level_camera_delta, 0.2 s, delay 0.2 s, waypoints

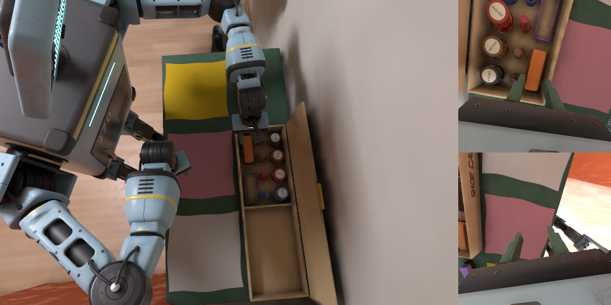R -164 882 164, 4 100 -8, -88 0 -48, 50. L 69 942 308, 2 96 -26, -100 0 -8, 38. Base. Camera 1039, 0 96 27, 100 0 0

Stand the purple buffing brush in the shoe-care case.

R500499500500499500500 L496485571501491500510 B500501500
